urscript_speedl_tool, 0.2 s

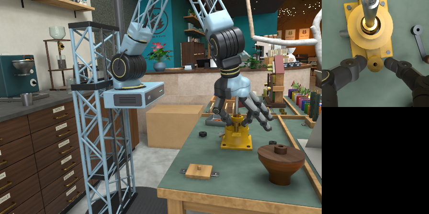R 251 241 811, 19 95 24, 88 -5 -48, 29, tips 0 -27 175, 30 106 172, 0 25 178, -30 104 173. Camera 349, -1 21 98, 100 6 0

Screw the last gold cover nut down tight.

speedl(in_tool([-0.001, 0.003, 0.004, 0.60, 0.11, -1.76]), a=5)
rq_move(199)
set_thumb([0.000, 0.000, 0.000])
set_index([0.000, -0.002, 0.005])
set_middle([0.000, 0.000, 0.000])
set_ring([0.000, 0.000, 0.000])
